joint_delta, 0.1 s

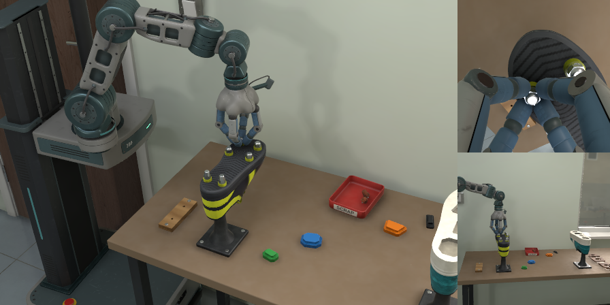R joints 53 -69 18 94 0 68 98, 541 -28 220, 0 0 -100, 13 -99 0, 12, tips 0 -18 157, 16 0 157, 0 13 157, -16 0 157. Torso joints 564. Base. Camera 1162 -1353 1157, -37 74 -56, 91 41 -5

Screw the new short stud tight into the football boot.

R499499500500502500497509t500494500i505500500m500506500r495500500 B500500500
